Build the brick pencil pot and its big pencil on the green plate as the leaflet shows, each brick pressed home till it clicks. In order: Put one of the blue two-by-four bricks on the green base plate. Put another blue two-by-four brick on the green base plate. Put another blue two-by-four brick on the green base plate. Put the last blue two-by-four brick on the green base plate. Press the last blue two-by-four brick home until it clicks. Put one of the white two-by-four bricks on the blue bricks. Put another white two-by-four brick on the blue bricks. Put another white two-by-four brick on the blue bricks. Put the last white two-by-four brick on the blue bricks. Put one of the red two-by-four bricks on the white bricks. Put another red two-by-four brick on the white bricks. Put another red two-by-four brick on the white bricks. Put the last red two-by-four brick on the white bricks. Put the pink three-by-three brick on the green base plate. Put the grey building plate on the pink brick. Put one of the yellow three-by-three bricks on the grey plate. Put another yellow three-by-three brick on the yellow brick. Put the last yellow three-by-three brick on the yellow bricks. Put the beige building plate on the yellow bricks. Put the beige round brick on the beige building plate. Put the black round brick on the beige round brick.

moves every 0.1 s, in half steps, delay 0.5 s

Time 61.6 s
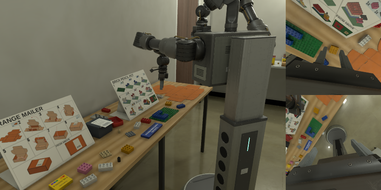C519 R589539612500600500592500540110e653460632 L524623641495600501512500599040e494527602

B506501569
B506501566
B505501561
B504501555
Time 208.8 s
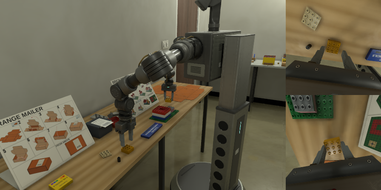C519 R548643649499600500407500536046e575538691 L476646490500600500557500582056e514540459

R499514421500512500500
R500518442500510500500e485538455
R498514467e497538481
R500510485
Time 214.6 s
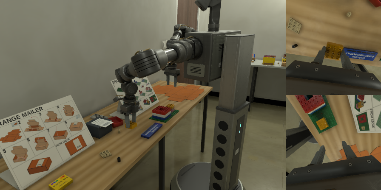C519 R553608638499600500432499573055e576513688 L482633521500600500557500582046e498539469

R516414566500520500500e580420518 L551496610
R516416566500520500500e579430514 L556496605
R515420562500518500500e573448514 L559498602500498498500e448484681
R514436551500514500500e557462510 L555500584e467436688
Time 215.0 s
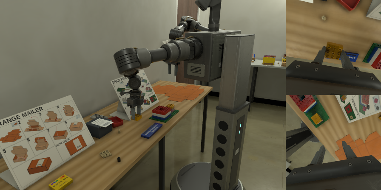C519 R556588653500600500443500582055e590499697 L491632547500600500556500583046e478539491

R511452540500510498500e541464500 L542498562e487406680
R509462531500508498500e535462490 L533496548e507412661
R507464529500508500500e533466490 L534498546e522438644
R505466528500508500500 L551498560e541458665
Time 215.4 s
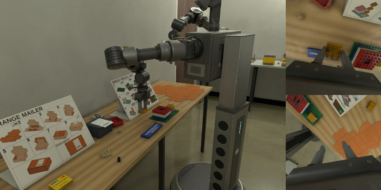C519 R559573664499600500453500588055e606486700 L501632566500600500556500583046e463539525

R507470529500508500500 L569498579500498500500e549486667
R506482524 L581500588e555524650
L587502588e552544622
L589502582e563544617
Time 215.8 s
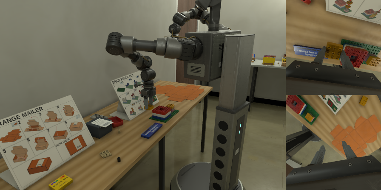C519 R561565672500600500459500591055e614478700 L509631577500600500555500583046e464523559

L588502578502498499500
L588504576
L585504571
L570504559
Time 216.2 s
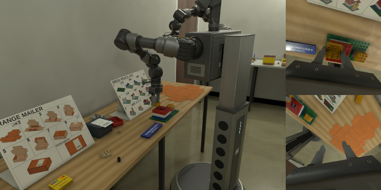C519 R562560676500600500462500593055e618476700 L526631596500600499554501584046e474525590

L551506542
L526506521
L507504506
L500502500
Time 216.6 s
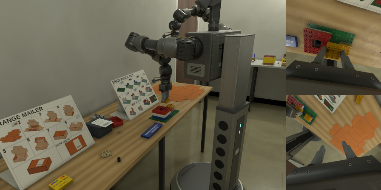C519 R562560676500600500462500593055e618476700 L543632611500600500554500584046e490529611

hold
L500500500
hold
hold
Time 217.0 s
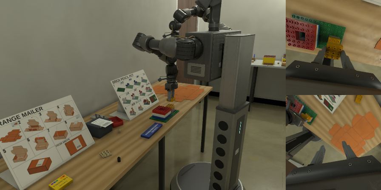C519 R562560676500600500462500593055e618476700 L548633615500600500554500584046e497530617

L496522499
L492540500
L493540502
L498526501
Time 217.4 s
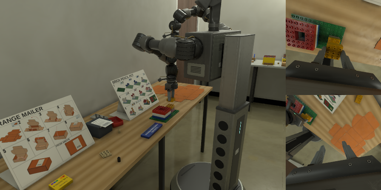C519 R562560676500600500462500593055e618476700 L548633615500600500554500584046e497530617

L500516500
L500512500
L500508500
L500510500e505502503
